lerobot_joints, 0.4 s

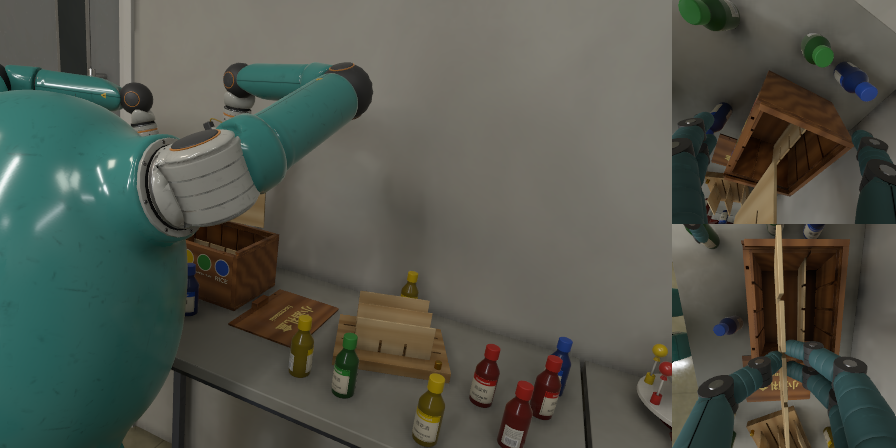R joints 117 38 -83 92 110 -80 75, 438 29 272, 5 9 -99, 100 4 5, 0, tips 0 -8 145, 12 8 146, -12 7 147. L joints 85 81 -65 121 -79 73 84, 411 201 209, 10 -25 -96, 91 42 -1, 126, tips 0 75 145, 12 -74 147, -12 -74 147. Torso joints 477. Base. Camera -456 -618 541, 88 37 -29, 42 -90 12
{"right_j1.pos": 117.2, "right_j2.pos": 38.3, "right_j3.pos": -83.0, "right_j4.pos": 91.9, "right_j5.pos": 110.0, "right_j6.pos": -80.3, "right_j7.pos": 74.8, "right_grip.pos": 0, "right_thumb_x.pos": 0.0, "right_thumb_y.pos": -8.4, "right_thumb_z.pos": 145.1, "right_index_x.pos": 11.5, "right_index_y.pos": 7.6, "right_index_z.pos": 146.0, "right_middle_x.pos": -11.5, "right_middle_y.pos": 6.8, "right_middle_z.pos": 146.7, "left_j1.pos": 84.7, "left_j2.pos": 80.8, "left_j3.pos": -65.3, "left_j4.pos": 121.1, "left_j5.pos": -78.6, "left_j6.pos": 73.0, "left_j7.pos": 84.2, "left_grip.pos": 100, "left_thumb_x.pos": 0.0, "left_thumb_y.pos": 75.1, "left_thumb_z.pos": 145.4, "left_index_x.pos": 11.5, "left_index_y.pos": -74.0, "left_index_z.pos": 146.6, "left_middle_x.pos": -11.5, "left_middle_y.pos": -74.0, "left_middle_z.pos": 146.6, "t1.pos": 477.4, "forward.pos": 0.0, "left.pos": 0.0, "turn_left.pos": 0.0}

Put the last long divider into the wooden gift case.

{"right_j1.pos": 116.1, "right_j2.pos": 31.1, "right_j3.pos": -84.2, "right_j4.pos": 87.5, "right_j5.pos": 107.1, "right_j6.pos": -78.3, "right_j7.pos": 78.2, "right_grip.pos": 0, "right_thumb_x.pos": 0.0, "right_thumb_y.pos": 8.3, "right_thumb_z.pos": 136.7, "right_index_x.pos": 11.5, "right_index_y.pos": -3.9, "right_index_z.pos": 140.7, "right_middle_x.pos": -11.5, "right_middle_y.pos": -6.5, "right_middle_z.pos": 140.8, "left_j1.pos": 84.7, "left_j2.pos": 80.8, "left_j3.pos": -65.4, "left_j4.pos": 121.1, "left_j5.pos": -78.6, "left_j6.pos": 72.9, "left_j7.pos": 84.3, "left_grip.pos": 100, "left_thumb_x.pos": 0.0, "left_thumb_y.pos": 75.1, "left_thumb_z.pos": 145.4, "left_index_x.pos": 11.5, "left_index_y.pos": -74.0, "left_index_z.pos": 146.6, "left_middle_x.pos": -11.5, "left_middle_y.pos": -74.0, "left_middle_z.pos": 146.6, "t1.pos": 477.4, "forward.pos": 0.0, "left.pos": 0.0, "turn_left.pos": 0.0}
